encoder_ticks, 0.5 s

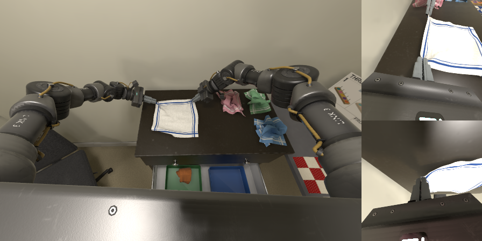R joints 78 12 -110 51 -35 25 43, 671 -56 434, 9 57 -82, -99 -6 -16, 2. L joints 70 29 -116 50 -1 48 -128, 656 185 426, 14 -84 -52, -99 -6 -16, 2. Torso joints 933. Base. Camera 121 3 1052, 54 2 -84, 4 -100 0
2934,2184,801,2627,1645,2331,2542,2,2842,2382,734,2617,2033,2598,593,2,933,0,0,2048

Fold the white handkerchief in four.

2922,2143,780,2534,1655,2373,2521,0,2820,2341,740,2518,2043,2645,590,0,933,0,0,2048
